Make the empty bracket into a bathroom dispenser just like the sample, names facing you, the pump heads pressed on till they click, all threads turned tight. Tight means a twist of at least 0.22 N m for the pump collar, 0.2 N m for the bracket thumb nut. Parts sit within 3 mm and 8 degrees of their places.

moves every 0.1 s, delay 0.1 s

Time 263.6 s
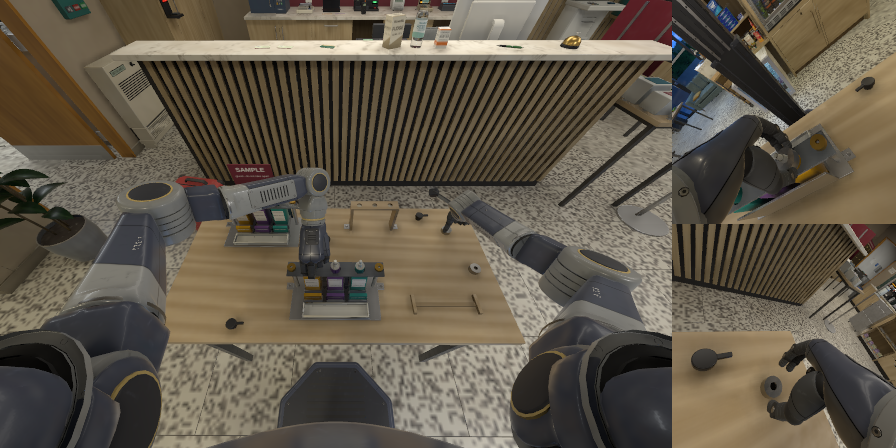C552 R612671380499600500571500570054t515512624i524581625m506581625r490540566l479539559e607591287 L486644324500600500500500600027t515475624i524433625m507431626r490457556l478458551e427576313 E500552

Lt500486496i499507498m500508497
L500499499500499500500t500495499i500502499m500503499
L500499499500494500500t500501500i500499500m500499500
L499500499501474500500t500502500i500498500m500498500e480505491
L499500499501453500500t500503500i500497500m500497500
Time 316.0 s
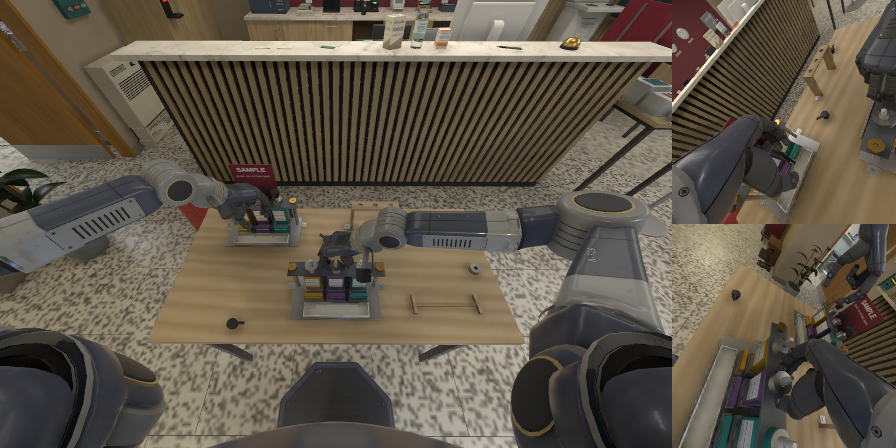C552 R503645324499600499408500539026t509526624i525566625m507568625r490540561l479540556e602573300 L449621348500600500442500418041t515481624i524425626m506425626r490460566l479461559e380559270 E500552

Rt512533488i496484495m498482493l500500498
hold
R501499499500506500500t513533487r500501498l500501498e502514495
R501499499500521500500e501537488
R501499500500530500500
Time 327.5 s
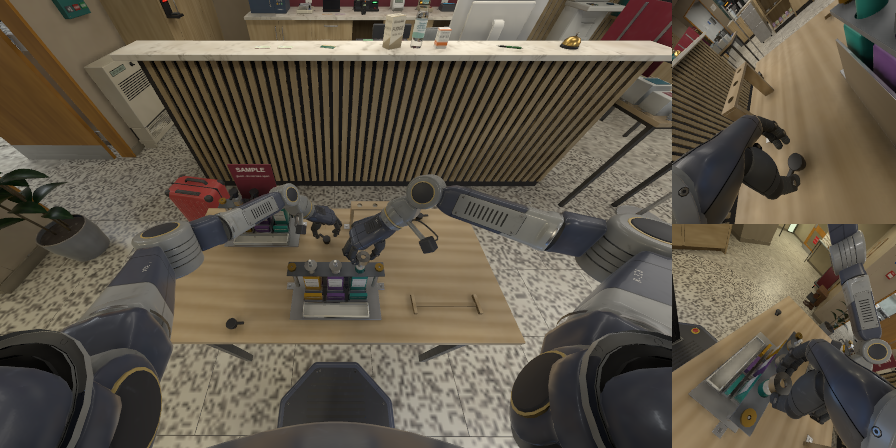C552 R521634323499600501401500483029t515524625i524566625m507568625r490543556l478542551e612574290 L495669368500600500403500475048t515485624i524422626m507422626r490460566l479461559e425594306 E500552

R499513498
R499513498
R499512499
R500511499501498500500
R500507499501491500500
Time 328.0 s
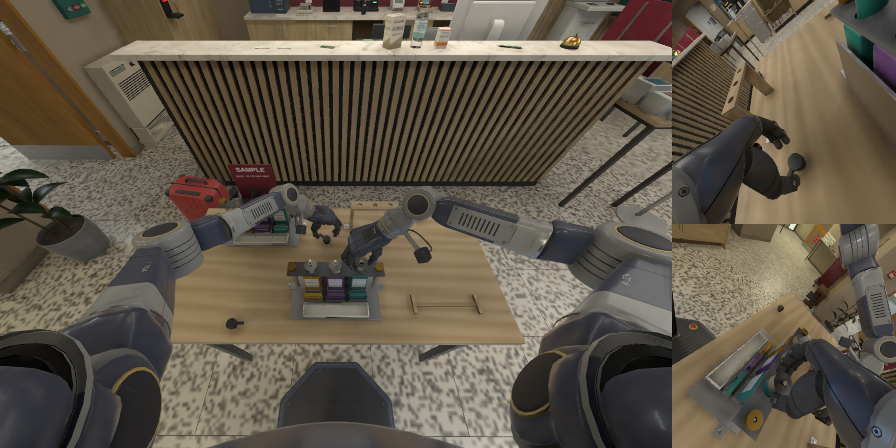C552 R521641323499600503402500482029t515524625i524566625m507568625r490543556l478542551e611578289 L495669368500600500403500475048t515485624i524422626m507422626r490460566l479461559e425594306 E500552

R499503500500484500500e489502511
R499501499500481499500
R499500498500480499500t500514497i500494499m499493497
R500501497500479500500t500516496i499493499m499492497
R502501497500480500500t501518495i499492498m499491496
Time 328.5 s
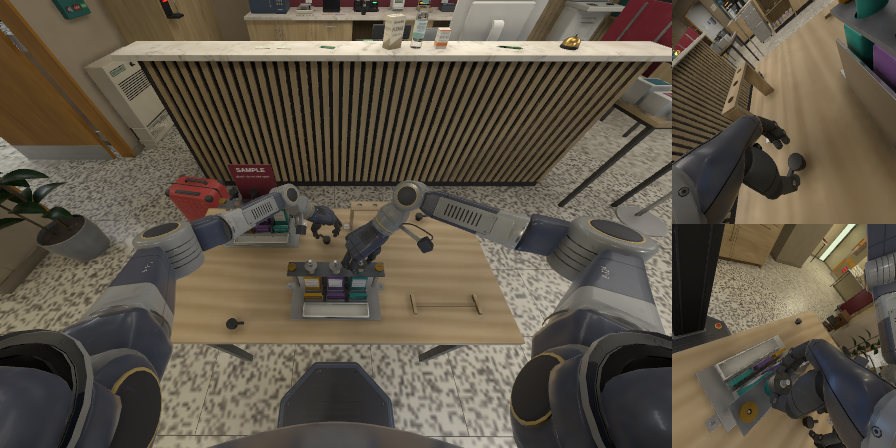C552 R521642323499600502414500449028t515524625i524566625m506568625r490543556l478542551e605580295 L495669368500600500403500475048t515485624i524422626m507422626r490460566l479461559e425594306 E500552

R503500499500480500500e486498513
R503500500500479500500m500491497
R502500501500480499500i499493498
R500500501500480499500
R498500501500480500500t500512498i499495499m500494498e480495515
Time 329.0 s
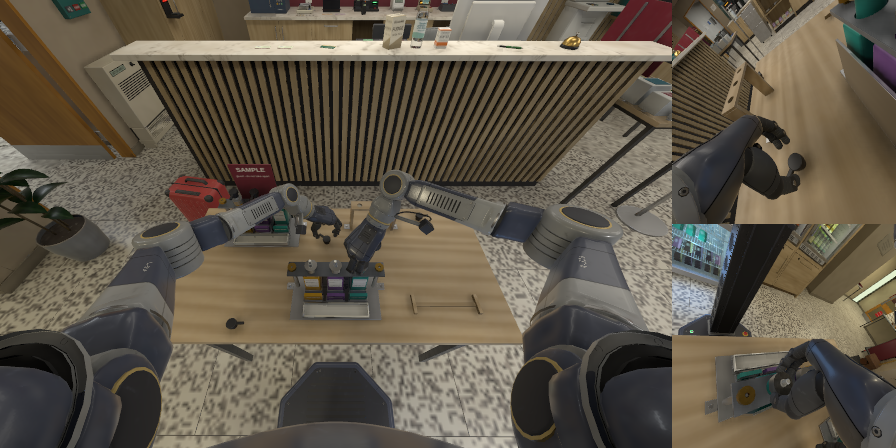C552 R522642323498600502440500420028t515524624i524566625m506568625r490543556l478542551e597579302 L495669368500600500403500475048t515485624i524422626m507422626r490460566l479461559e425594305 E500552

R497500500500480500500
R498499498500480499500
R499499497501480499500
R501500498501480500500e484495509
R502501500500480500500
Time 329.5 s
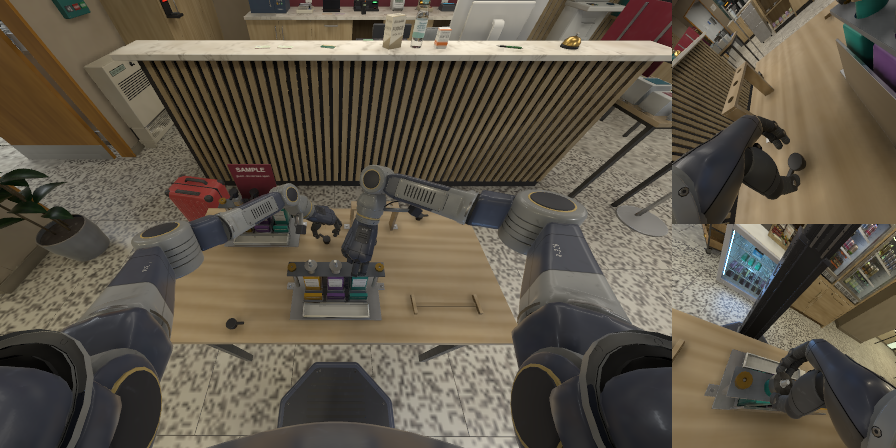C552 R521642323497600501474501403029t515524625i523566625m506568625r490543556l478542551e588576308 L495669368500600500403500475048t515485624i524422626m507422626r490460566l479461559e425594305 E500552

R502501500500480500500
R501501499500482500500
R500500499500489499500
hold
hold
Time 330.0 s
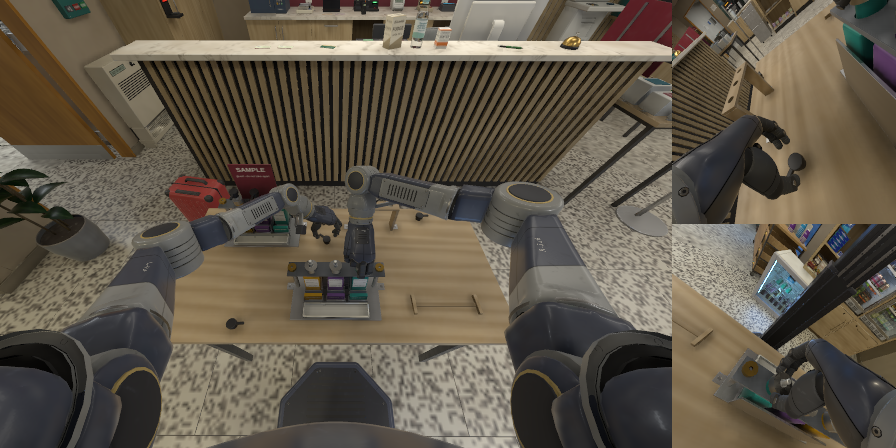C552 R522642323498600500500500400029t515524625i523566625m506568625r490543556l478542551e582576311 L495669368500600500403500475048t515485624i524422626m507422626r490460566l479461559e425594305 E500552

hold
R499500499500524499500t500517495i499493498m500492497e516501493
R498501499499549498500t500518495i499492498m500491497
R500500499499558499500t501520495i499491498m500490497e544509475
R500500499500559500500t503522494i499490497m500489496
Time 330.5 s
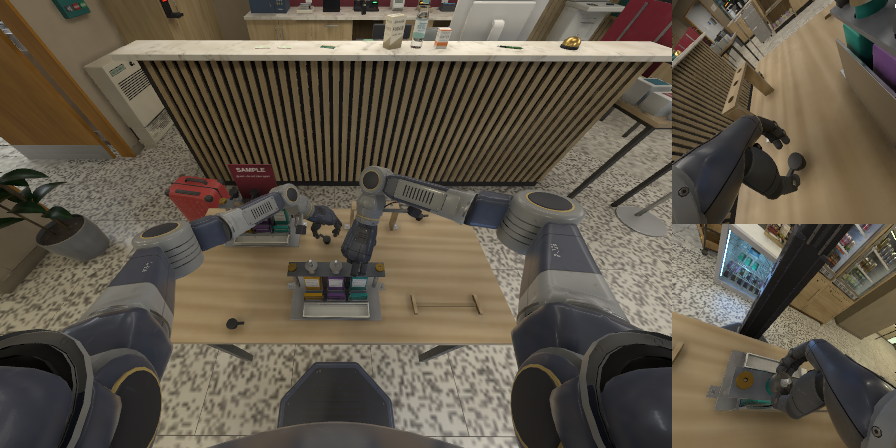C552 R521643323500600500444500417028t514524624i524566625m506568625r490543556l478542551e594578304 L495669368500600500403500475048t515485624i524422626m507422626r490460566l479461559e425594305 E500552

R500500500500559500500t503524493i499489497m500487496e545505465
R500500500500557500500t504525492i498488496m500486495
R500500499500550501500e531496470
R500500499501542501500e523484480
R501500499501538500500
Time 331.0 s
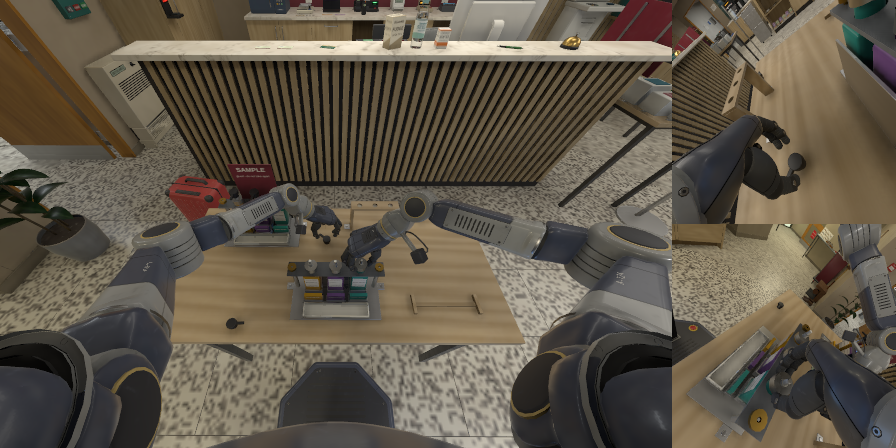C552 R521643324500600500400500501027t514525624i524565625m507568625r490543556l478542551e612576289 L495669368500600500403500475048t515485624i524422626m507422626r490460566l479461559e425594306 E500552

R501500499500534500500e506470499
R501500499500530500500
R500500499500528499500
R500500498500528499500t504522494i498489497m499487496
R500500498500533500500t503517496i499492498m499490497
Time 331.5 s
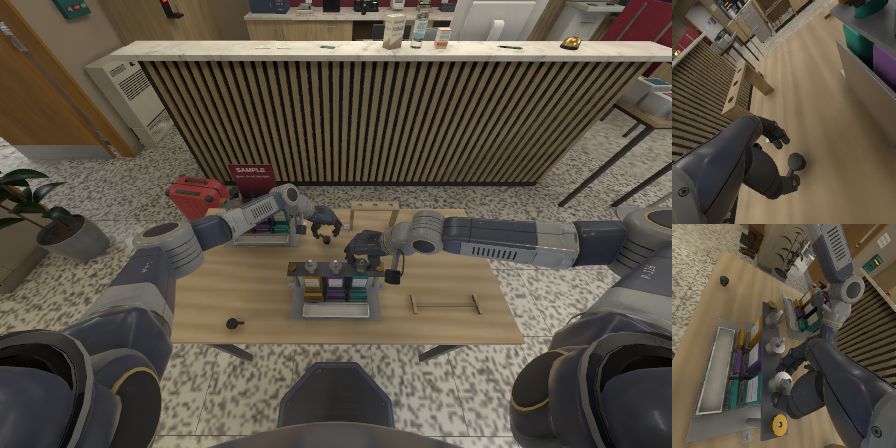C552 R521643323500600499417501556027t514525624i524566625m506568625r490543556l478542551e615570287 L495669368500600500403500475048t515485624i524422626m507422626r490460566l479461559e425594306 E500552

R500500499500540500500t504519495i498491498m499489496
R500500500501546499500t504523493i498489497m500488495
R500500500500552499500t504525492i498488496m500486495e465555509
R500500500500557499500i498487496m500487495
R500500500500559499500e440544521
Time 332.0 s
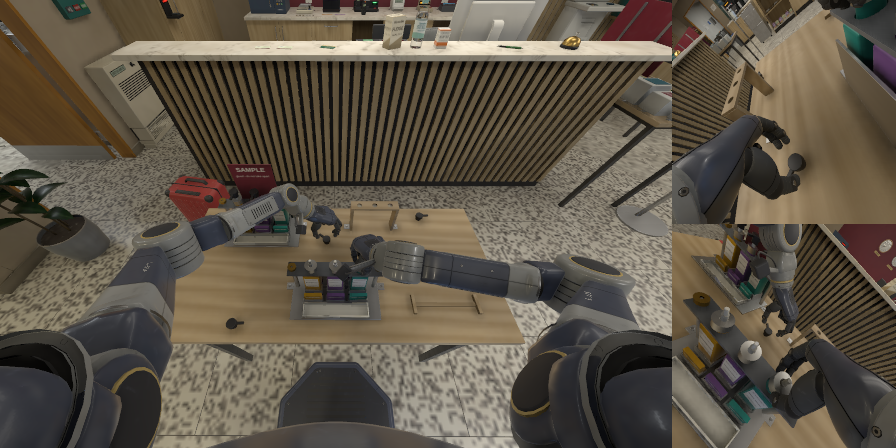C552 R521643324499600500493500600027t516525624i524566625m506568625r490543556l478542551e601599287 L495669368500600500403500475048t515485624i524422626m507422626r490460566l479461559e425594306 E500552

R500500498500553499500t502525492
R500500497500532498500
hold
Rt502521494i498490497m500489496
Rt502519495i499491497m500490496
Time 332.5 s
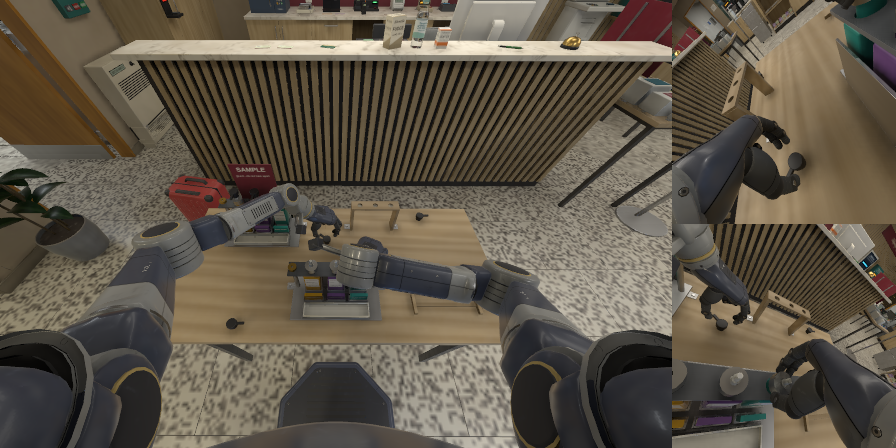C552 R521643324500600500542500591027t515525624i524566625m506568625r490543556l478542551e586609291 L495669368500600500403500475048t515485624i524422626m507422626r490460566l479461559e425594305 E500552

Rt501514496i499493498m500492497
R500500498500499500500t500504499i500498499m500498499
R500500499500493500500t500499500i500501500m500501500
R500499499500471500500t500498500i500502500m500502500e532481495
R500499499500451500500t500497500i499503500m500503500
R502500498500443500500e559457481
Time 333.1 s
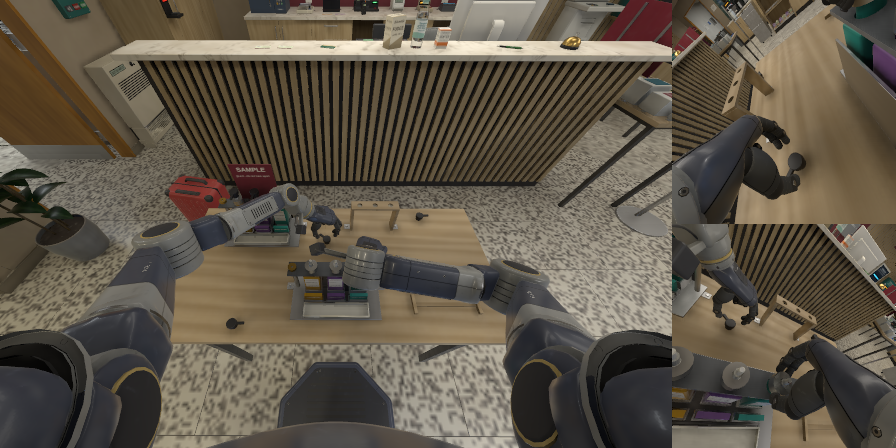C552 R521643324500600500514500599032t516522624i524568625m506570625r490543556l478542551e598602289 L495669368500600500403500475048t515485624i524422626m507422626r490460566l479461559e425594306 E500552

R501500498500443500500t499498500i500502500
R500499497500447500500i500502500m500499500e537445491
R500499498499452501500m500499500
R500499499499459501500
R499498500500467502500
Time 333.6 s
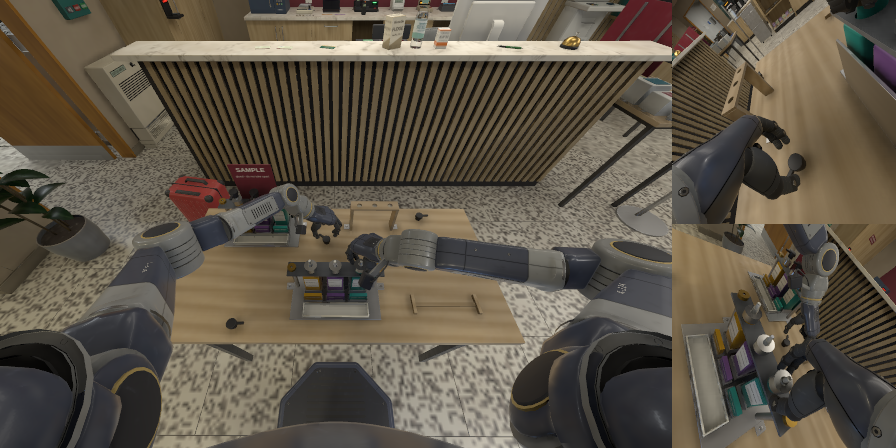C552 R521644323502600499425502566037t515520624i524572625m506572625r490543556l478542551e614572287 L495669368500600500403500475048t515485624i524422626m507422626r490460566l479461559e425594306 E500552

R500498500500473502500i500499500
R500499500501475501500
R499499500501474500500e498510502
R499499500500470500500
R500499499500465501500r500499502l500499501
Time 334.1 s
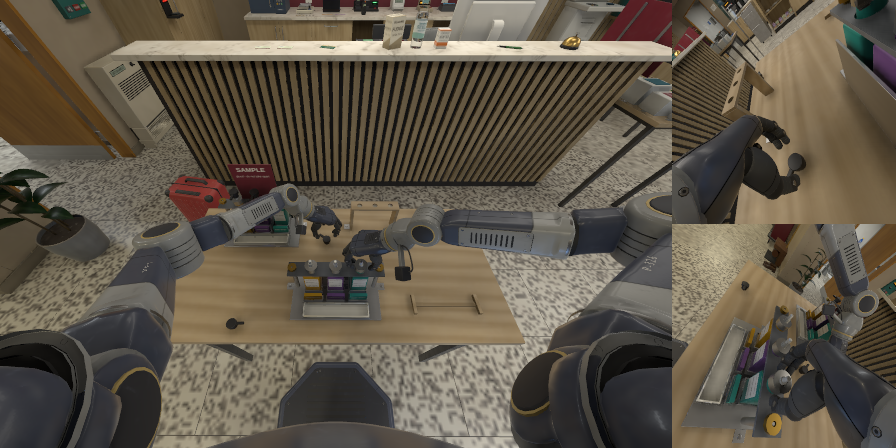C552 R521643324501600500402501519036t515520624i524571625m506571625r490543556l478542551e613567290 L495669368500600500403500475048t515485624i524422626m507422626r490460566l479461559e425594306 E500552

R499499498500463501500i500501500l500499502
R499500499500456500500e475516522
R500500499500447499500r500500501
R499500499500442500500r500500501e456502535
R499500499500442500500t500501500l501500501
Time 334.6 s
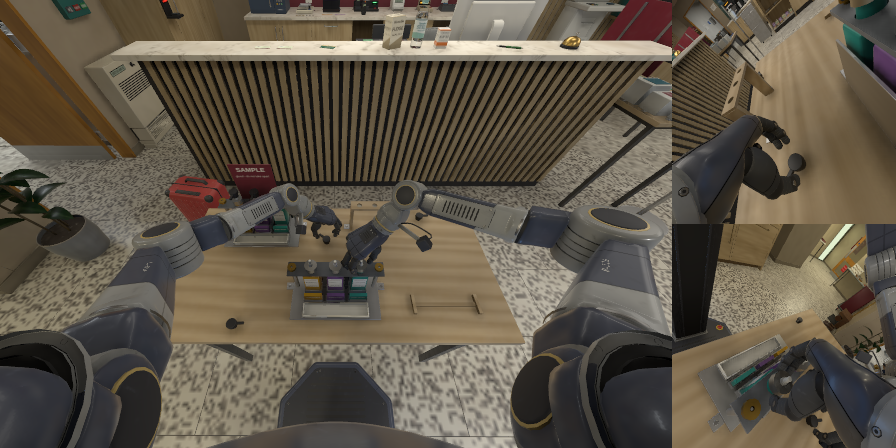C552 R521643323500600500421500438037t515520624i524572625m506571625r490542558l478541553e598575302 L495669368500600500403500475048t515485624i524422626m507422626r490460566l479461559e425594306 E500552

R500499499501442499500m500501500r500500501e448493531
R500499499501443499500r500498503l501499502e449489526
R500499500501461499500r500499505l500499504
R500500500501485499500l500499504
Rr500500503
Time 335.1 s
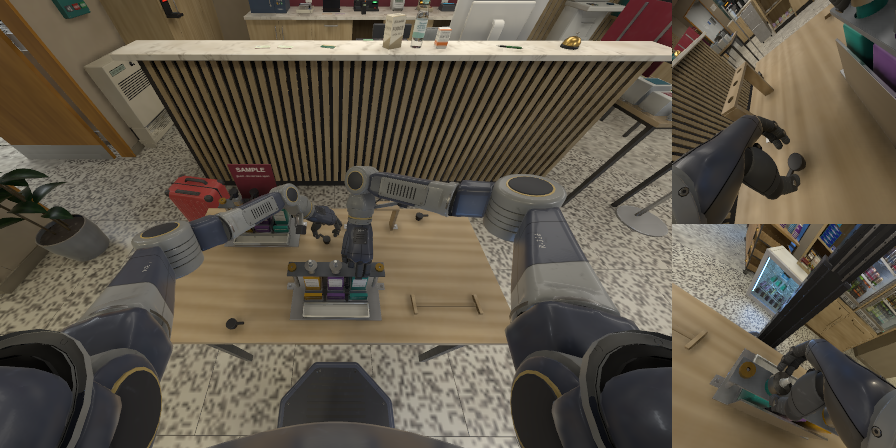C552 R521643323499600500499500400036t515521624i524572625m506572625r490540562l478540556e580572312 L495669368500600500403500475048t515485624i524422626m507422626r490460566l479461559e425594305 E500552

Rr500500502l501500502
R501500499r500500502
hold
Rt500505500i500495500m500495500r500500501l500500501
R500499499500501500500
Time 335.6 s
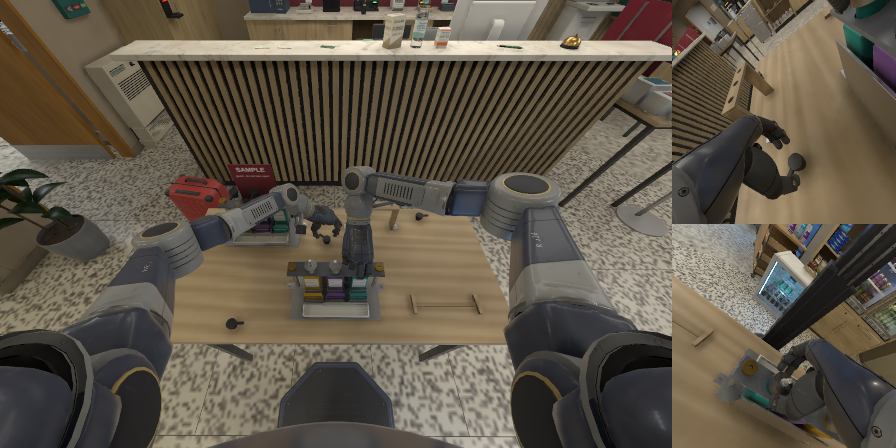C552 R521643323500600500499500400036t515521624i524572625m506572625r490541565l479539559e580572312 L495669368500600500403500475048t515485624i524422626m507422626r490460566l479461559e425594305 E500552

R500499499500502500500
R500500499500502500500t500501500i500499500m500499500
R500500499500511500500t500509498i499497499m500496498r500500499l500500499
R500500499500533500500t501519495i499492498m500492497r500500497l500500497e526504489
R501500498500551500500t502527491i498488496m500488495l501500497
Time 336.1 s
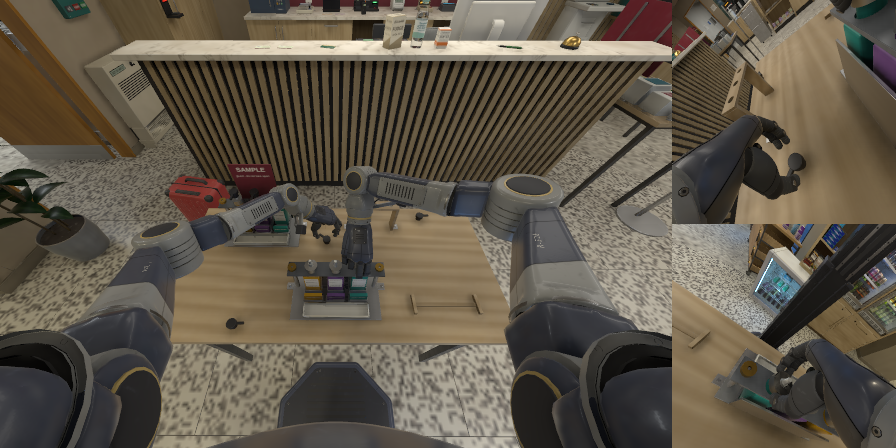C552 R521643324500600500484500401030t515524624i524568625m506569625r490540565l478539559e585573310 L495669368500600500403500475048t515485624i524422626m507422626r490460566l479461559e425594305 E500552

R501499498500557500500t502525492r500500497e548507472
R501499499500558500500i498487497m500487496r500500497l501501498e547503468
R500499499501558500500l501501498e542500467
R500499499501554501500r500500497l500500498e536493469
R500499499500545501500t503525492r500500497l500500498
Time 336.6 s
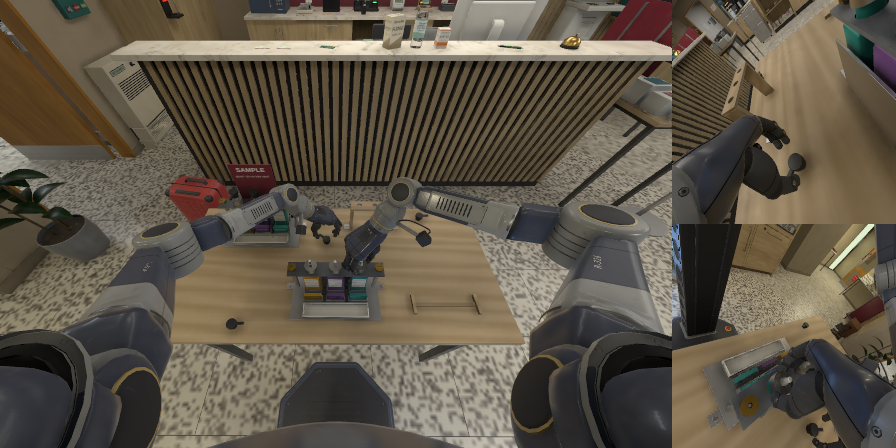C552 R521643324501600500405501467028t515525624i524568625m506569625r490540561l479540555e609574293 L495669368500600500403500475048t515485624i524422626m507422626r490460566l479461559e424594306 E500552

R500500499500538500500e514474490
R500500499501535500500t504525492r500501497l500501498e504462500
R500500499501530500500e500466503
R500499498500526500500e501488500
R500499497499525500500r499501499l500501499
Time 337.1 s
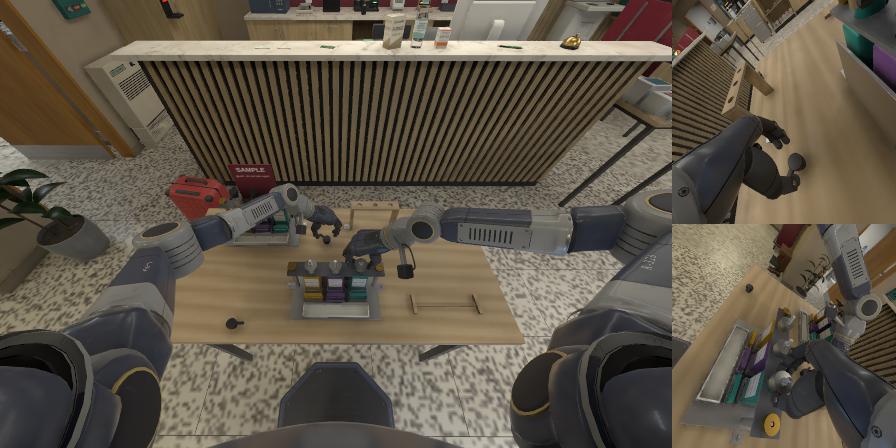C552 R521643324500600500406500534028t515525624i524568625m506568625r490541557l479541552e613560291 L495669368500600500403500475048t515485624i524422626m507422626r490460566l479461559e425594306 E500552

R500500498500525500500
R500500498500528499500
R499500499500536499500r500502499l500500499
R499500500500544500500
R500499500500551500500e471559504
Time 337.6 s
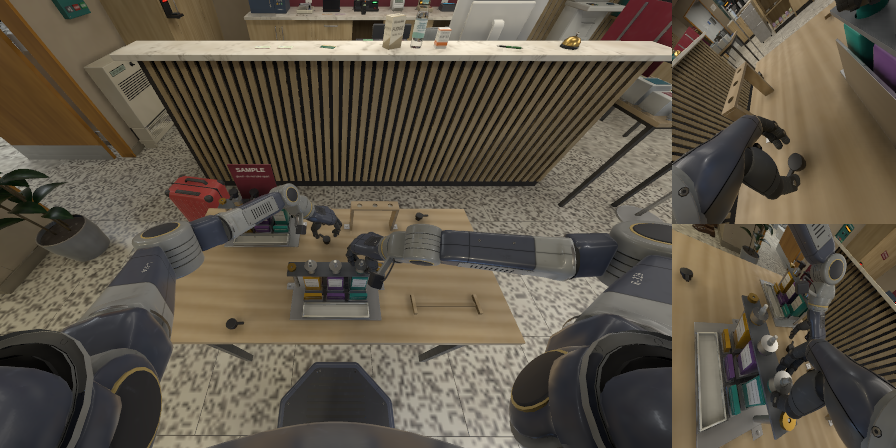C552 R521644323500600500440500580028t515525624i524568625m506568625r490543556l478542551e612583285 L495669368500600500403500475048t515485624i524422626m507422626r490460566l479461559e425594306 E500552

R500499500500556499500
R499500500500558499500e443546522
R500500499500557499500
R500499498500539498500
R501499497499515498500
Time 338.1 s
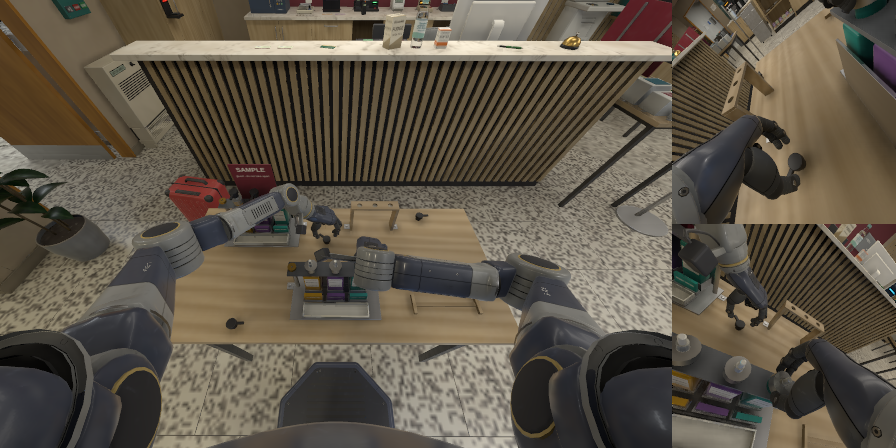C552 R521643324498600501536500593028t516525624i524568625m506568625r490544556l478542551e587606292 L495669368500600500403500475048t515485624i524422626m507422626r490460566l479461559e425594305 E500552

hold
hold
hold
hold
Rt501515496i499492498m500492497
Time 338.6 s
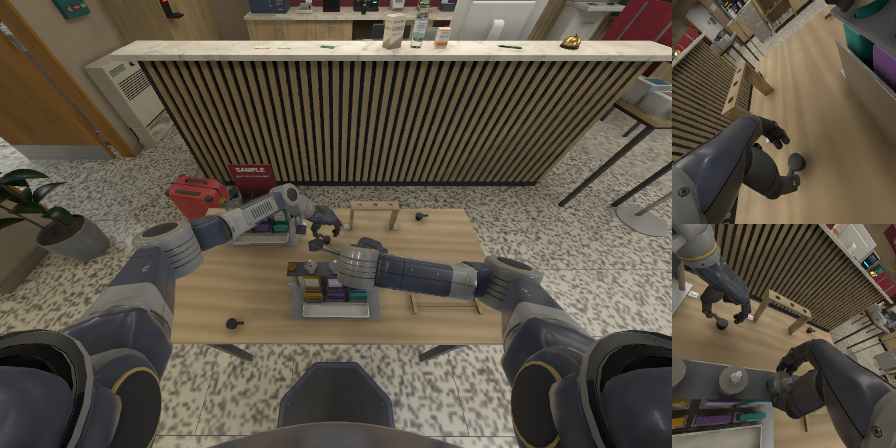C552 R521643323500600500542500591028t516525624i524568625m506568625r490544556l478542551e586607293 L495669368500600500403500475048t515485624i524422626m507422626r490460566l479461559e425594306 E500552

R500499499500495500500t500503500i500499500m500499500
R500499499500474500500t500499500i500501500m500501500e528482497
R499499499500453500500t500498500i500503500m500503500
R501500498500443500500t499497500i500504500m500504500e557456482
R501500498500442501500
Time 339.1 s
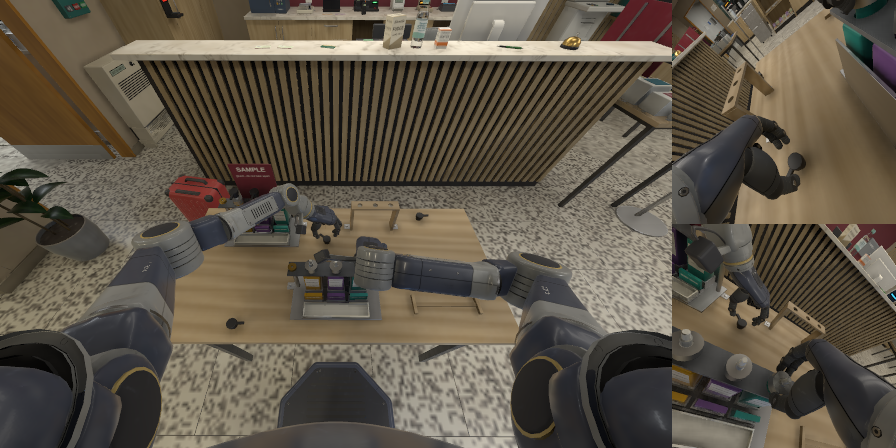C552 R521643324501600500495500600033t517522625i524570626m506570626r490544556l478542551e604594289 L495669368500600500403500475048t515485624i524422626m507422626r490460566l479461559e425594306 E500552

R500499497500447501500e538444489
R499499497500452501500r500499502l500499501
R499499499500458501500
R500498500500468501500
R500498500500476501500t500501500r500500502l501500501
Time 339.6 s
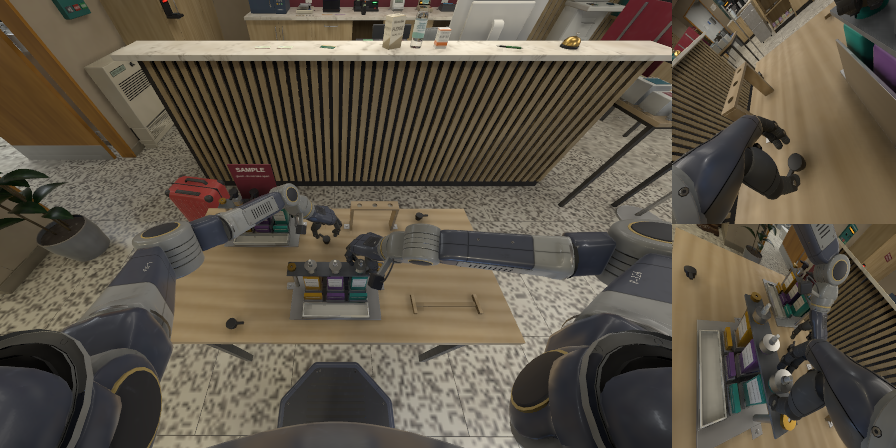C552 R521644323501600500418501557037t516520625i524573626m506573626r490543557l478541552e613564290 L495669368500600500403500475048t515485624i524422626m507422626r490460566l479461559e425594306 E500552

R500499500500478501500l501500501
R500499501500478501500l501500502e498500503 Le502500501
R499499500500476500500r500500502e507534493
R499500498500469500500e505557490
R500500498500463501500r500500502l500500502e495552497
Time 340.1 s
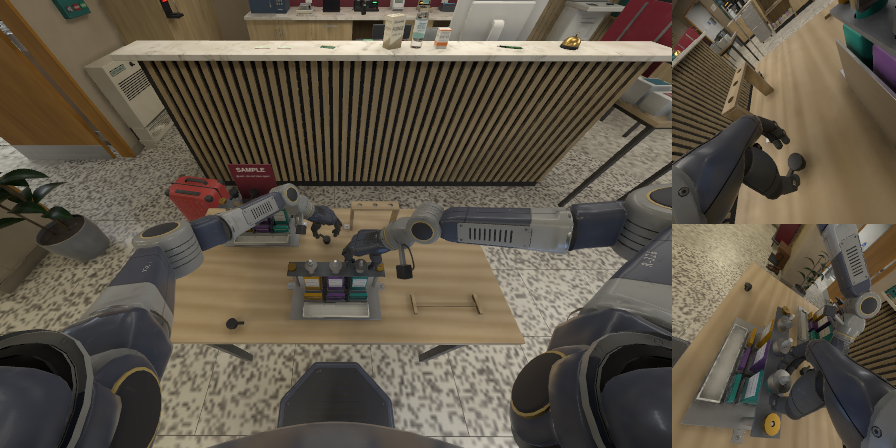C552 R521644324501600500401501515037t516521625i524573626m506573626r490543560l478541554e613570290 L495669368500600500403500475048t515485624i524422626m507422626r490460566l479461559e425594306 E500552

R500499499500459501500t499500500r500500502
R499500499501451500500r500497504
R499500499501444499500r500498504l500500502e460503535
R499500499500442499500
R499499500500442499500r500500502e449491535
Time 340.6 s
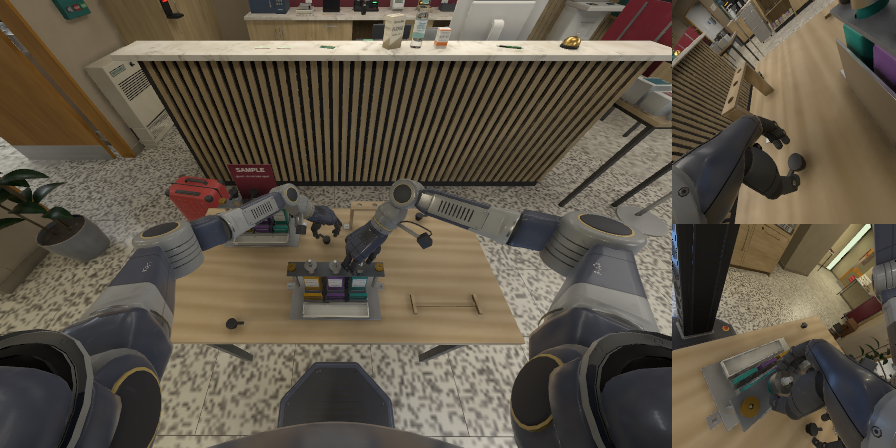C552 R521643323499600500427500431037t515521625i524573626m506573626r490540564l478540556e596578302 L495669368500600500403500475048t515485624i524422626m507422626r490460566l479461559e425594306 E500552

R500500499501441499500l500500502e447483532
R500499499501449499500
R500499499500471499500
Rl501499501
hold
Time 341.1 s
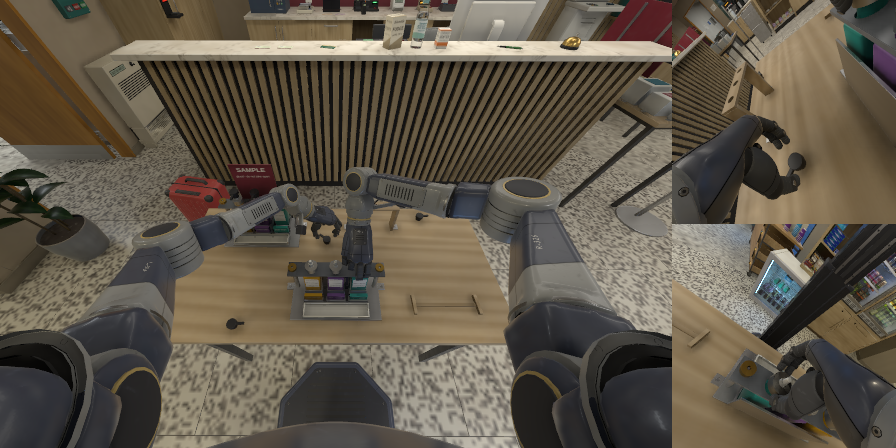C552 R521643323499600499500499400037t515521625i524573626m506573626r490540566l478540558e580574312 L495669368500600500403500475048t515485624i524422626m507422626r490460566l479461559e425594305 E500552

hold
hold
R500500499501501500500t500503500i500497500m500498500l500500501
R500500499501502500500t500506500i500494500m500494500e498497502
R500499499500502500500i500494500
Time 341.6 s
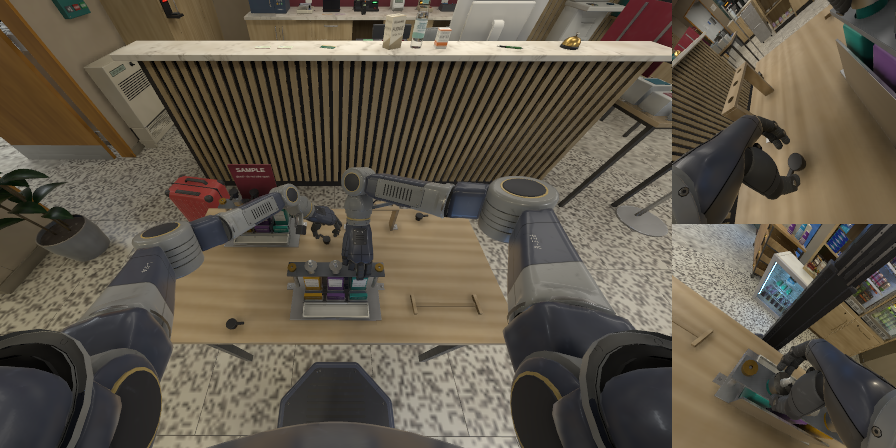C552 R521644323500600500499500400034t515522625i524571626m506572626r490540566l479539559e580573312 L495669368500600500403500475048t515485624i524422626m507422626r490460566l479461559e425594305 E500552

R500499499500506500500t500501500i500494500m500494500
R500500499500526500500t500506499i499497499m500497499
R500500499500547500500t501517496i499493498m500493497r500500498l500500498e538508482
R501500499500556500500t503527491i498490496m499489495r500500497
R501499499500558500500t503529491i498488497m499487495l501500497e548505469
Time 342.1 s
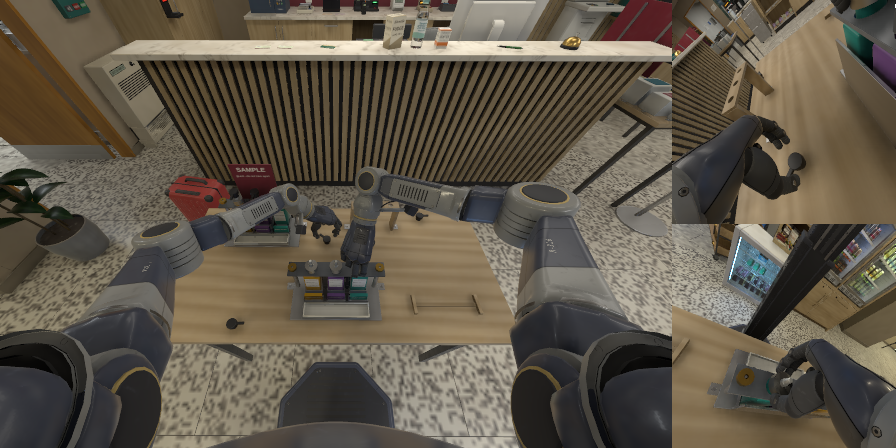C552 R521644323500600500451500413029t514524625i524567626m507569626r490540565l479540559e594576305 L495669368500600500403500475048t515485624i524422626m507422626r490460566l479461559e425594305 E500552

R500499499501558501500i498487496m499486495r500500497
R500499499501556501500r500500497l501501498e539495467
R500499499500548501500l501500498
R500499499500540500500t504527491r500500497l500500498e516479487
R500499500501536500500e508465497
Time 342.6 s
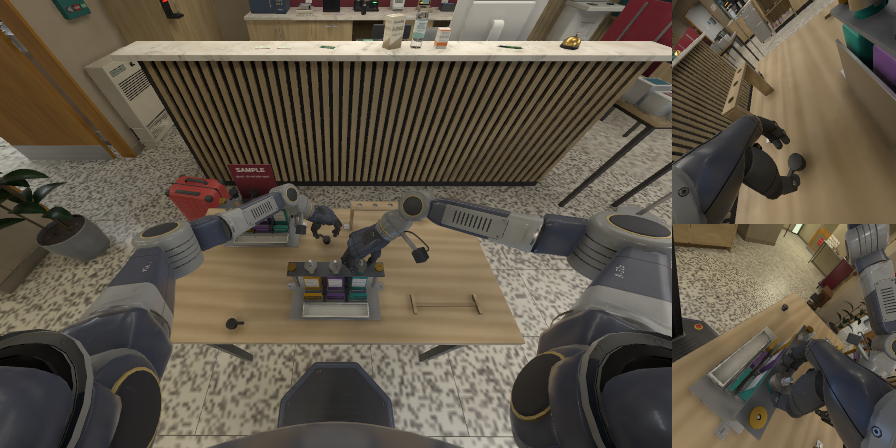C552 R521644324500600500400500495027t514526624i524567625m506569626r490540561l479540555e612571290 L495669368500600500403500475048t515485624i524422626m507422626r490460566l479461559e425594306 E500552

R500499499501532500500r500501497l500500498
R500499498500528500500e501484500 Le502500501
R500499498500526500500r500501498l500501498e504510494
R500499498500526500500
R500499499500530500500
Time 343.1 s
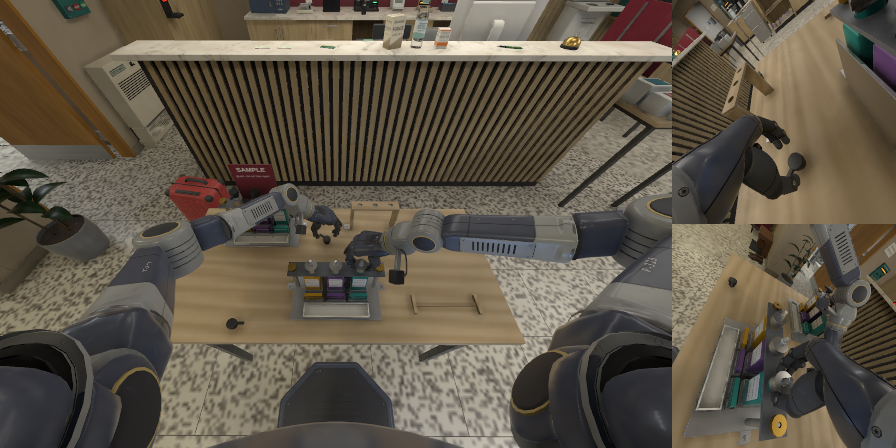C552 R521644323500600500413500549027t514526624i524567625m506569626r490541558l479540553e614567288 L495669368500600500403500475048t515485624i524422626m507422626r490460566l479461559e425594306 E500552

R499500499500538499500r499501499l500501499
R499499500500544499500e485557495
R500499501500551500500
R500499501500556499500r500501499e455552515
R500499500500558499500
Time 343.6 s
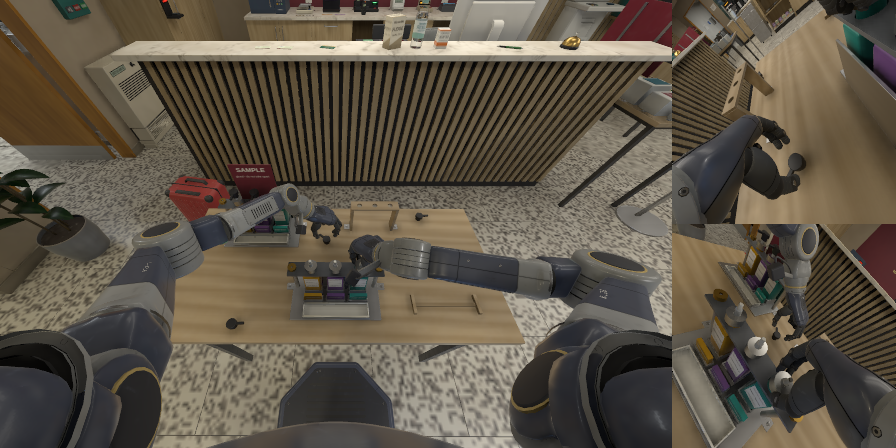C552 R521644324499600499477500597027t515525625i524567625m506569626r490542556l478542552e603597287 L495669368500600500403500475048t515485624i524422626m507422626r490460566l479461559e425594306 E500552

R500499499500557499500e439537519
R500499498500538498500
R500499498500515498500
R501499498
hold
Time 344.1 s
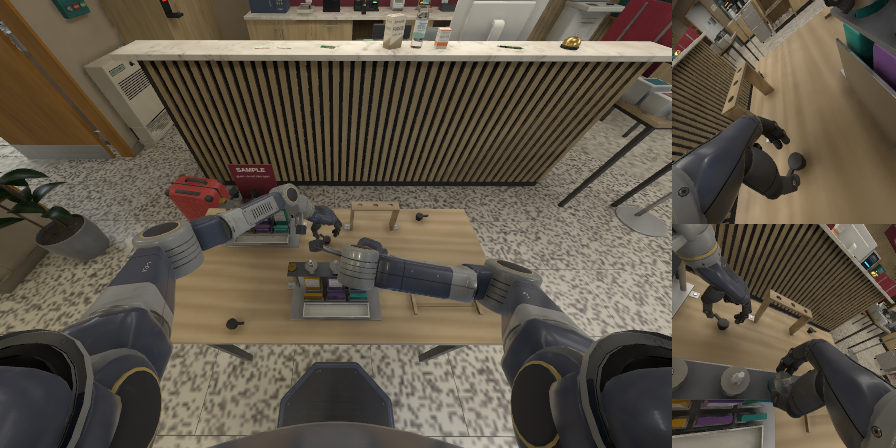C552 R521644324499600500543500590027t515526625i524567625m506569626r490543556l478542551e586608292 L495669368500600500403500475048t515485624i524422626m507422626r490460566l479461559e425594305 E500552

Rt503524492i498488496m500487495
R500499499500499499500t501511497i499495498m500494498
R500499499500497499500t500499500i500501500m500501500
R500498499500481500500t500498500i500502500m500502500
R500498499500458500500t500498500i500503500m500503500e546474490
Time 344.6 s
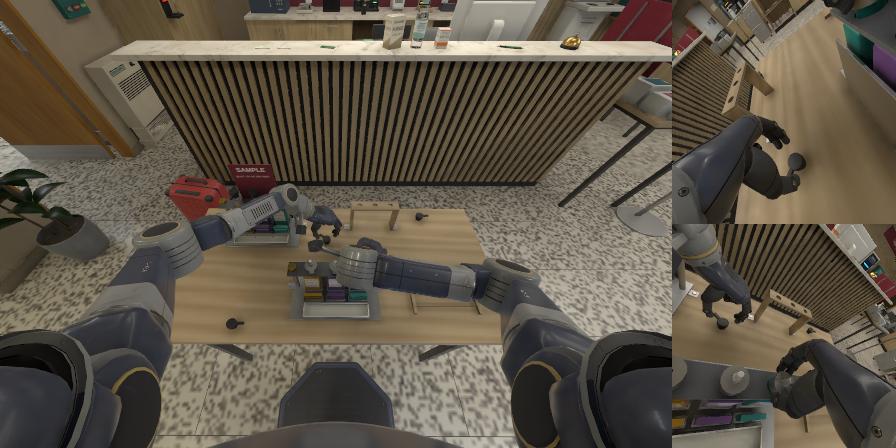C552 R521644324500600500537500593030t515524625i524568625m506570626r490543556l478542551e590606291 L495669368500600500403500475048t515485624i524422626m507422626r490460566l479461559e425594306 E500552

R501499498500445500500t500497500i500504500m500504500e558459485
R502500498500442500500t499497500
R501500498500445501500m500501500e543446487
R499499497500450501500t500499500r500498503l500499503
R499499498500456501500r500497503l500498504
